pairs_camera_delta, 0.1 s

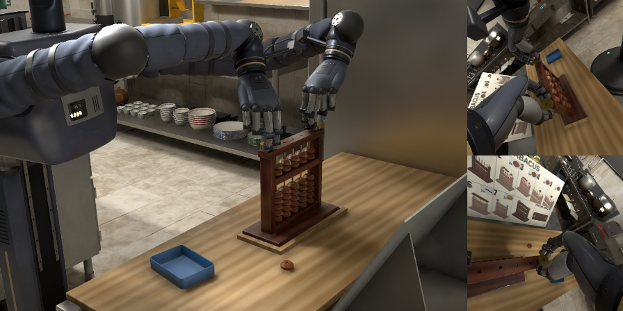R 68 -27 1196, 3 94 34, 23 32 -92, 22, tips 15 27 125, 24 64 126, 6 65 126, -10 41 66, -22 39 60. L 182 -75 1321, 2 94 34, 60 -28 75, 22, tips 15 -28 125, 24 -65 126, 6 -65 126, -10 -40 66, -22 -39 60. Base. Camera 614, -3 -94 -34

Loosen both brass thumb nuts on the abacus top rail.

R: position x=-1 y=+1 z=+0 rotation rx=-0.1 ry=-2.9 rz=-1.0 grip=-15 thumb thumb_x=+0 thumb_y=+6 thumb_z=-3 index index_x=-1 index_y=-4 index_z=-2 middle middle_x=+0 middle_y=-3 middle_z=-2 ring ring_x=+0 ring_y=+0 ring_z=-1 little little_x=+1 little_y=+0 little_z=-1 | L: position x=+0 y=+1 z=+1 rotation rx=-0.1 ry=-3.2 rz=-1.2 grip=-15 thumb thumb_x=+0 thumb_y=-9 thumb_z=-3 index index_x=-1 index_y=+2 index_z=-2 middle middle_x=+0 middle_y=+3 middle_z=-3 ring ring_x=+0 ring_y=+0 ring_z=-2 little little_x=+1 little_y=+0 little_z=-2
